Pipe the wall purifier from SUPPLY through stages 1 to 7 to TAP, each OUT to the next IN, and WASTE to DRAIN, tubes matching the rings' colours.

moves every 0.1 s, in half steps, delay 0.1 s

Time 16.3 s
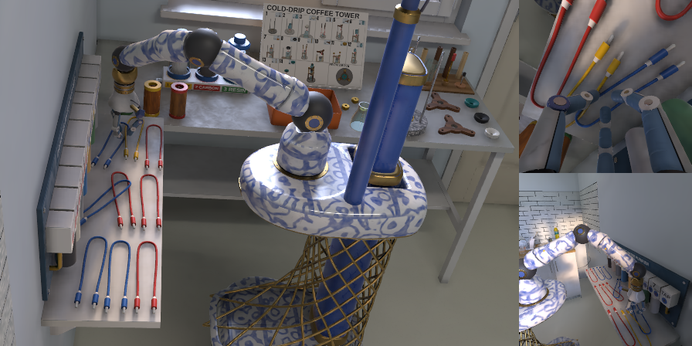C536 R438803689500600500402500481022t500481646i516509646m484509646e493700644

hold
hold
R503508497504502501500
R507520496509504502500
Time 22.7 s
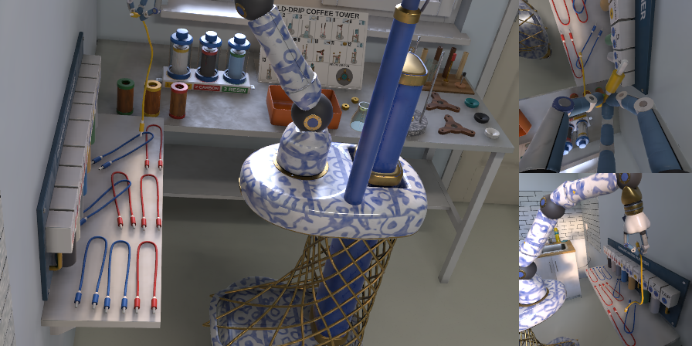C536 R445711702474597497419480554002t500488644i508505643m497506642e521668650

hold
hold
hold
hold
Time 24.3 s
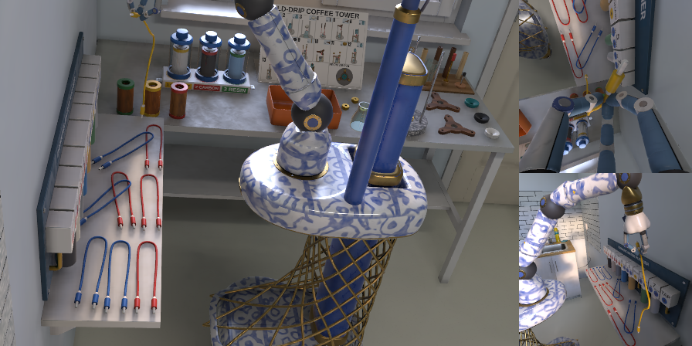C536 R445711702474597497419480554002t500488645i508505643m497506642e521668650

hold
hold
hold
hold
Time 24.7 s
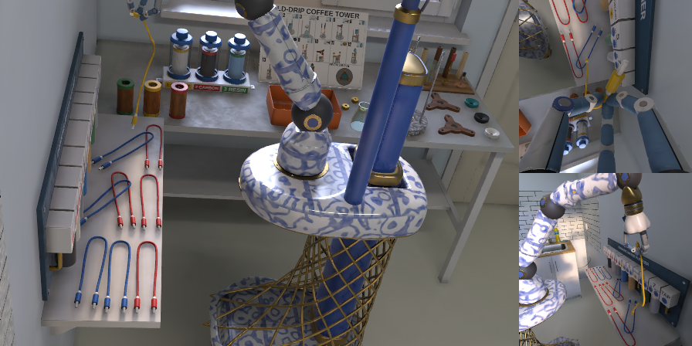C536 R445711702474597497419480554002t500488645i508505643m497506642e521668650

hold
hold
hold
hold
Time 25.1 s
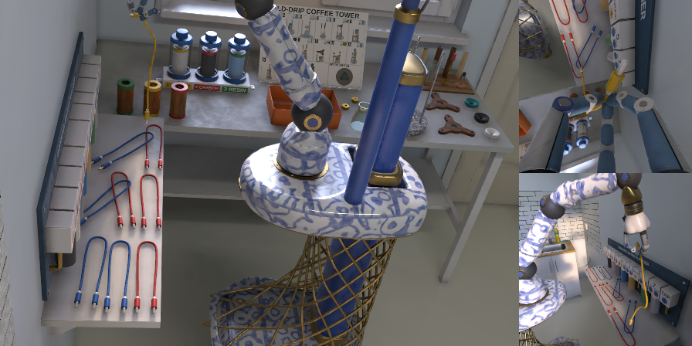C536 R445711702474597497419480554002t500488645i508505643m497506642e521668650

hold
hold
hold
hold
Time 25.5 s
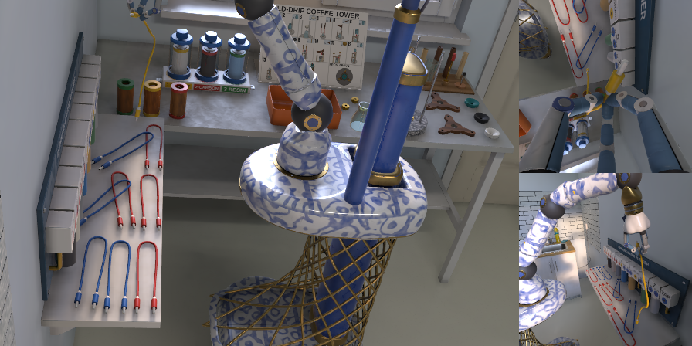C536 R445711702474597497419480554002t500488645i508505643m497506642e521668650

hold
hold
hold
hold
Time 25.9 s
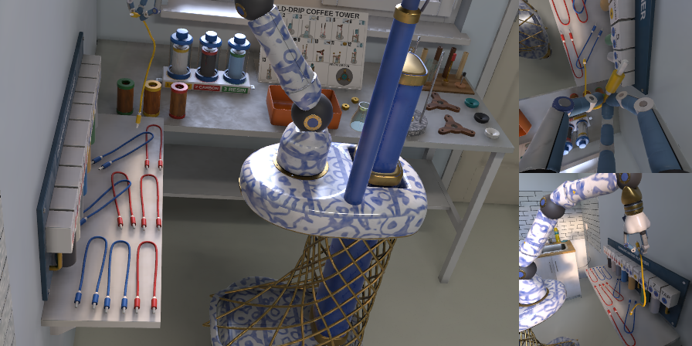C536 R445711702474597497419480554002t500488645i508505643m497506642e521668650

hold
hold
hold
hold
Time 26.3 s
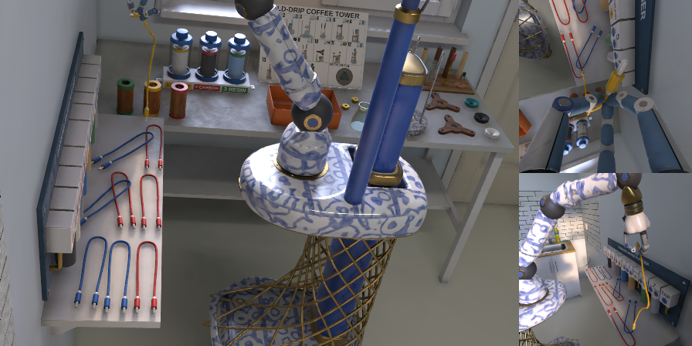C536 R445711702474597497419480554002t500488645i508505643m497506642e521668650

hold
hold
hold
hold
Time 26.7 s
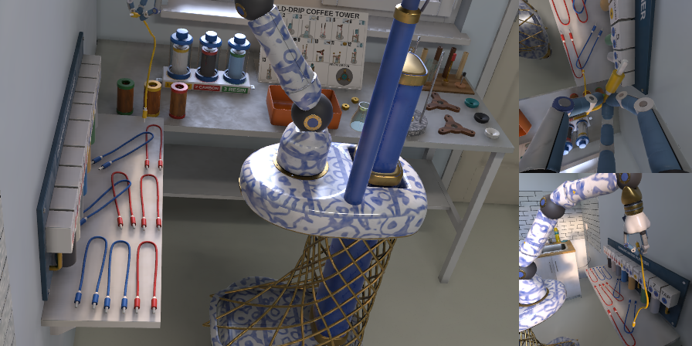C536 R445711702474597497419480554002t500488645i508505643m497506642e521668650

hold
hold
hold
hold
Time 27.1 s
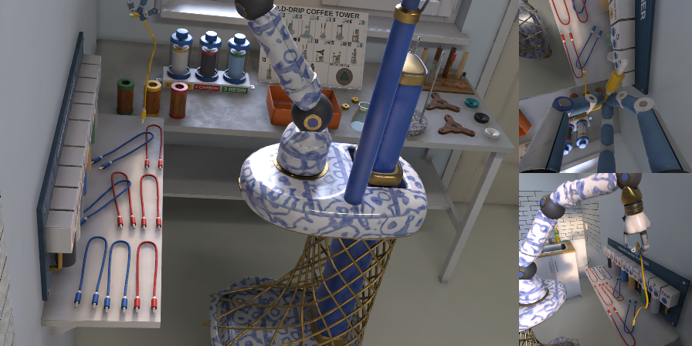C536 R445711702474597497419480554002t500488645i508505643m497506642e521668650

hold
hold
hold
hold
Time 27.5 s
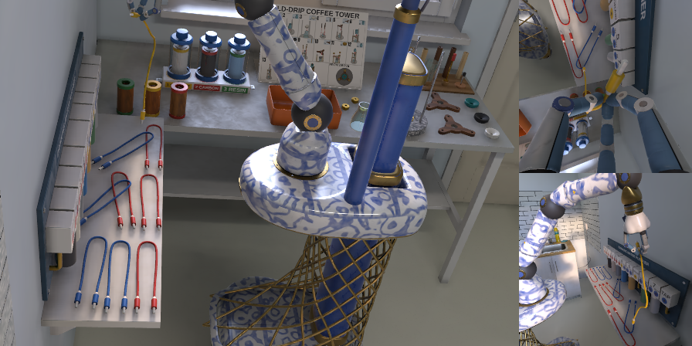C536 R445711702474597497419480554002t500488645i508505643m497506642e521668650

hold
R501500498
R505506478
R509512451496500501500
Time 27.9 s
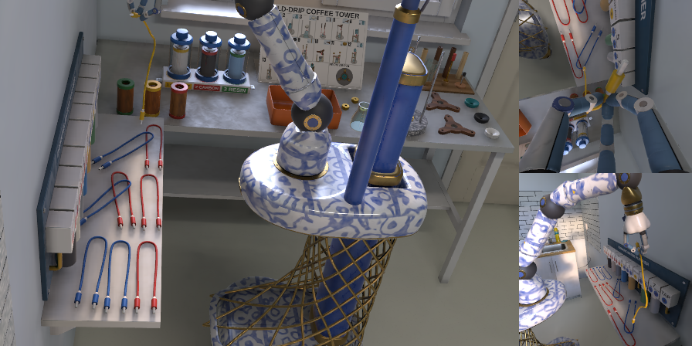C536 R445711701474597497419480554002t500488645i508505643m497506642e521667650

R512512419485500508500
R514510394473502515500
R514504384462504521500
R512498384456504524500
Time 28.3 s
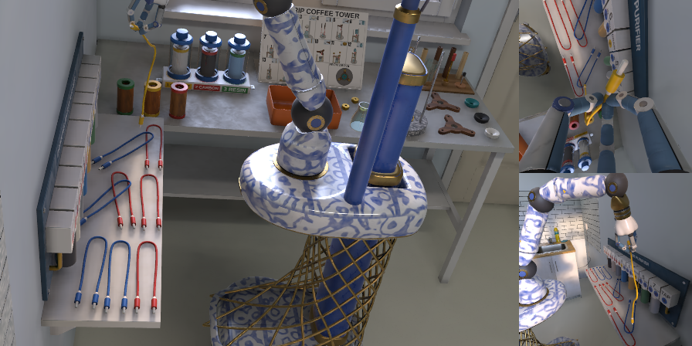C536 R447714682467593485421481558002t500488645i508505643m497506642e531661643

R511498389454506525500
R511502395456510523500
R509516414466518512500
R506530439477526499500
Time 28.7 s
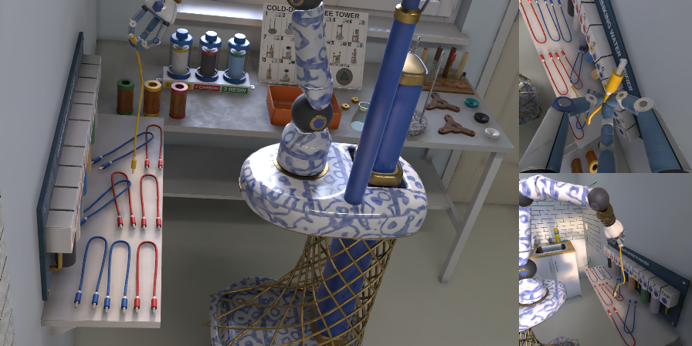C536 R449714658450577461428488568002t500488645i508505643m497506642e549654643

R502544465489536486500
R500554482495542479500
R499560488498546474500
R499560488500546471500
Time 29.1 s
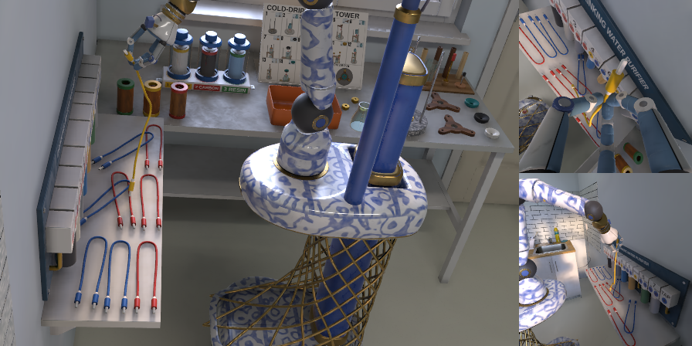C536 R450724652449580469449500586002t500488645i508505643m497506642e556653643

R498558482501546471500
R496554474501544471500
R494552464503544470500e459514454
R492552457505542468500
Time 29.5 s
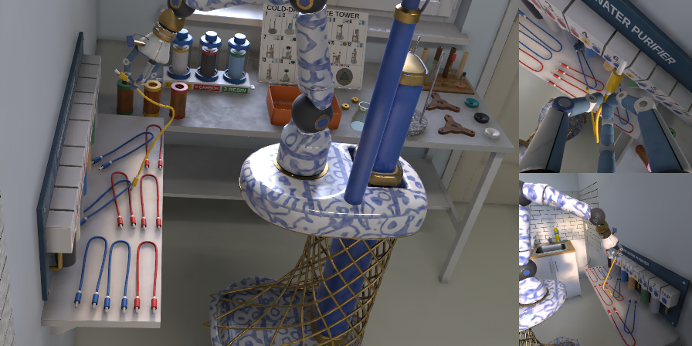C536 R450735648458589483476507597002t500488645i508505643m497506642e551654639

R492554448506536472500
R492558448505530476500
R493562444503522485500
R494568438500512492500
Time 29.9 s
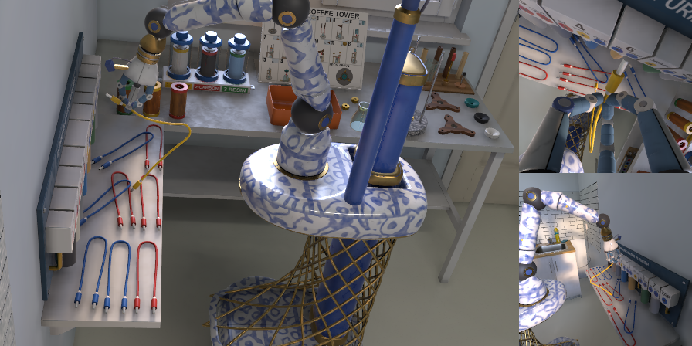C536 R449749637476597497506505600002t500488645i508505643m497506642e540659626

R495574433
R493576436
R490574447
R487568460m512489490
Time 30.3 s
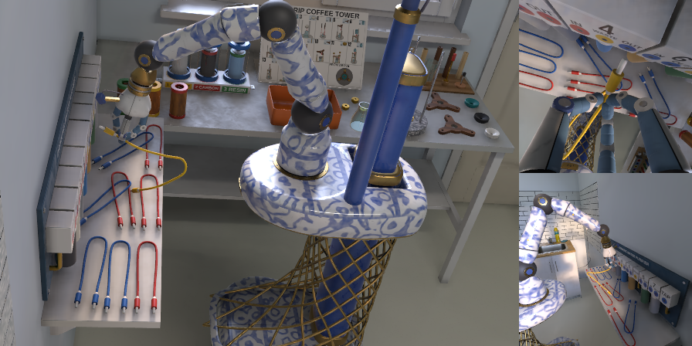C536 R447765623478598498510505599002t500488645i508505643m497506642e533664617

R484558477
R485546489
R487532497
R492520500
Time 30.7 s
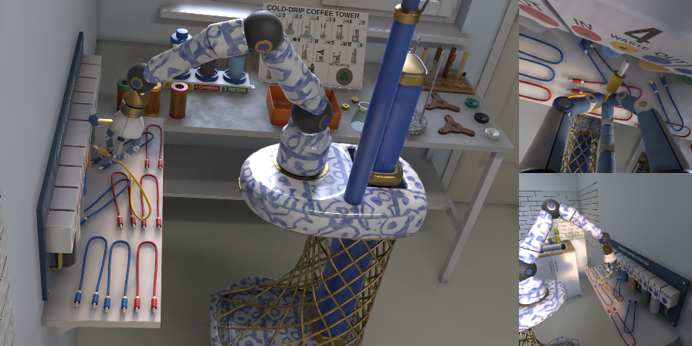C536 R444777619478598497510505599002t500488645i508505643m497506642e526670613

R496510501
R498504500
hold
R500500500
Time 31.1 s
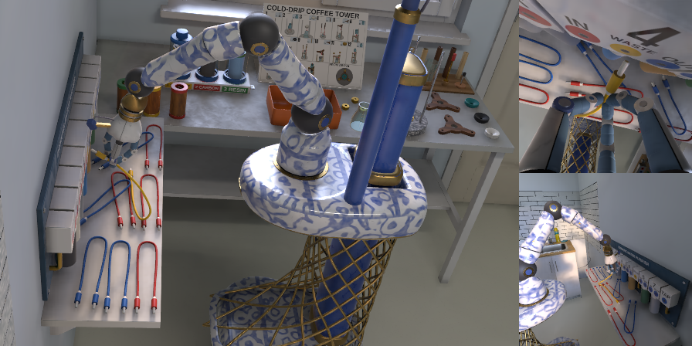C536 R443779619478597497510505599002t500488645i508505643m497506642e524672612

hold
hold
R501490496501500485500
R503482493503500470500
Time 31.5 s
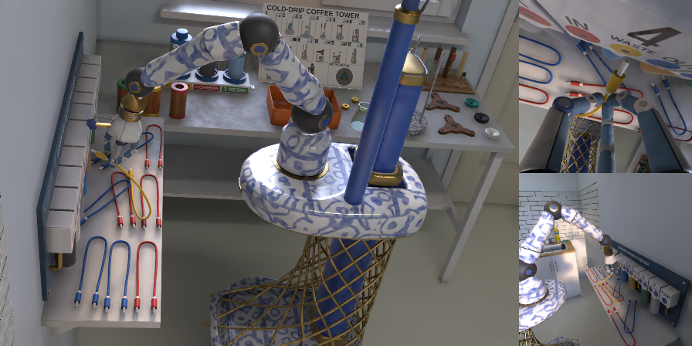C536 R443779619479598497510505599002t500488645i508505643m497506642e524672612

R503480495504500464500
R503480497504500466500
R498486499503500479500
R491496498
